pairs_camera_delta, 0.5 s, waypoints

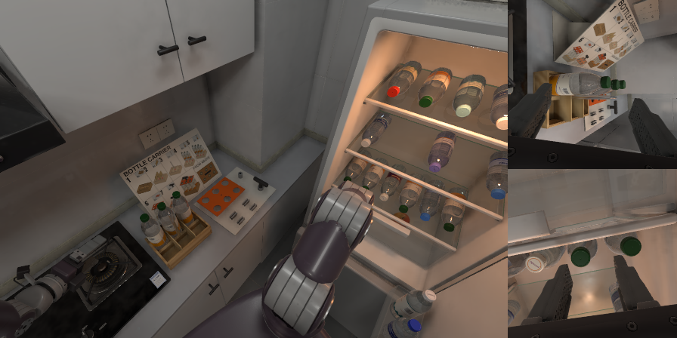R 425 116 949, 59 -51 63, -80 -43 41, 52. L -489 254 700, 18 -34 92, 50 -78 -38, 94. Base. Head -36 46. Camera 1760, 0 -69 -72

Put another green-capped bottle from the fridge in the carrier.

R: position x=+8 y=-1 z=+2 rotation rx=+0.2 ry=+1.0 rz=+0.5 | L: position x=+0 y=+0 z=+0 | base forward=+0 left=+0 turn_left=+0.0 | head pan=+0.1 tilt=+0.0
